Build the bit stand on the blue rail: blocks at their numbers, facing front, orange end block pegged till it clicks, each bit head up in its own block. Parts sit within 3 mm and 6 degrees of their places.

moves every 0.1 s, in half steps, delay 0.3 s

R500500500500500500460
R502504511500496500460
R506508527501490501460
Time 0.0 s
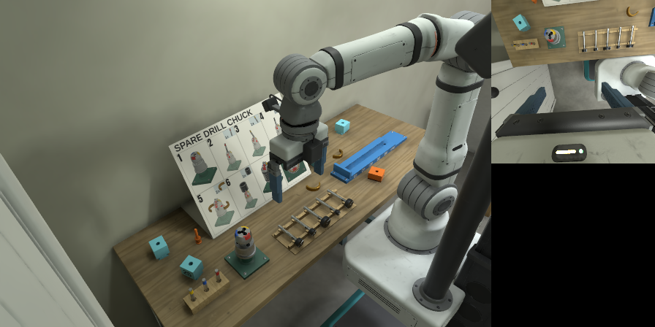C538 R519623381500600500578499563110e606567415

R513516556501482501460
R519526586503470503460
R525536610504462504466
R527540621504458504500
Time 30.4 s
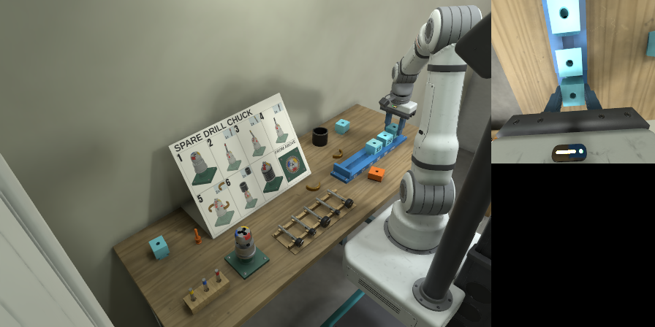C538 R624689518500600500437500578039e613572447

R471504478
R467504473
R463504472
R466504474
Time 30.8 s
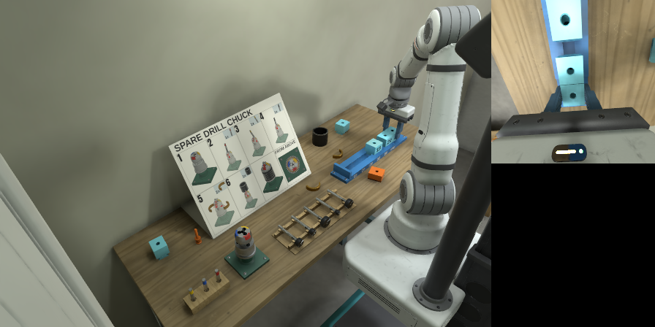C538 R622691516500600500437500577039e612571447

R474504480
R482504487501500501510
R489504494
hold
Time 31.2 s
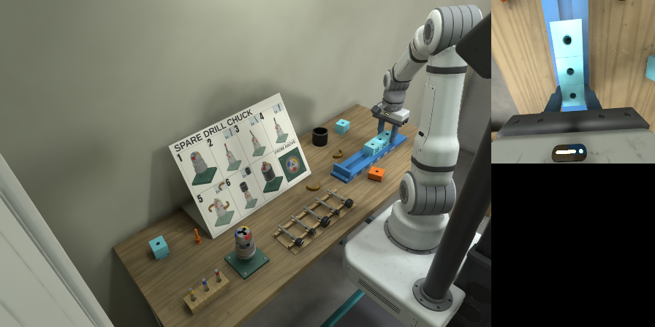C538 R615691511500600500437501577039e610570442

hold
R500500500
hold
hold
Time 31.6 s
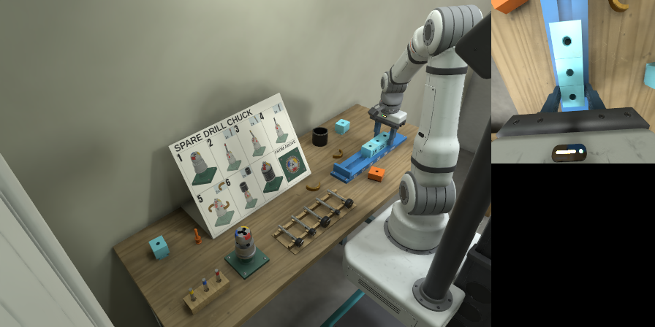C538 R613692509500600500437500577049e610570441

R500486500
R497470497500498500513
R482448489500496500500
R460438477500492497500
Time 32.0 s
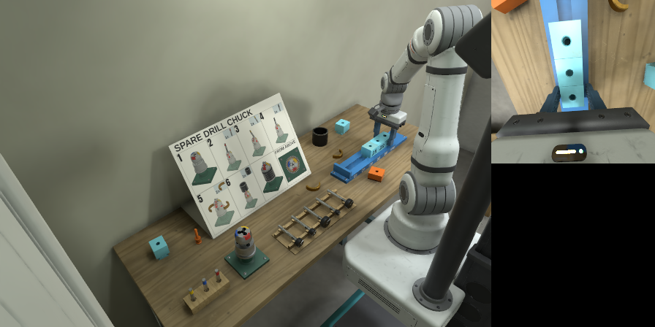C538 R613692509500600500437500577049e610570441

R430440459500488497500
R403452442501482499500
R388466434501480499500
R383476431501478499500
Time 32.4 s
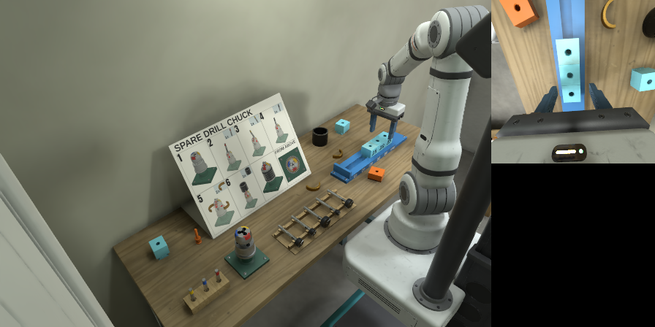C538 R607681506501600500434500575062e609568433

R378482430501478499500
R378484430501478499500
R377484428501476499500
R376484430500476500500
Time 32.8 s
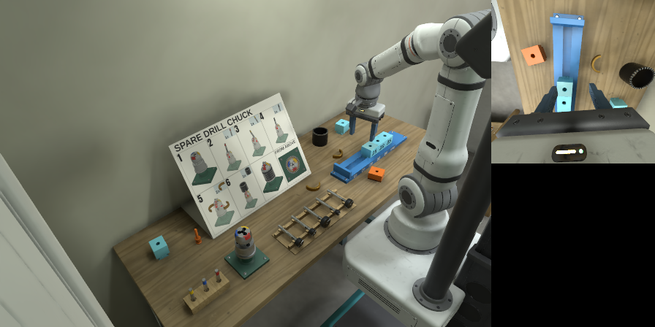C538 R582674492503600503423501563062e609567416

R376484430500478500500
R377484431500478500500
R377484431501476499500
R377484428501476499500
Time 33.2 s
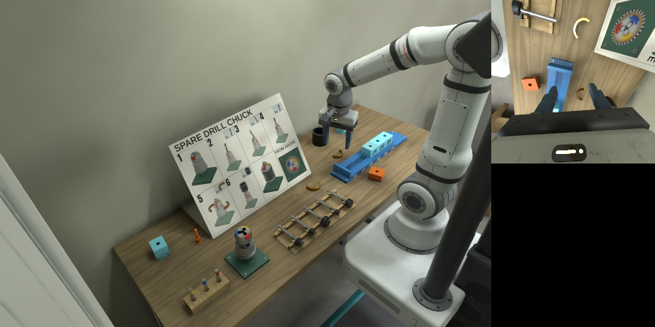C538 R560671479504600504414501552062e610567414

R376484427501478501500
R377484428501476501500
R376482430500476500500
R376482430501476499500
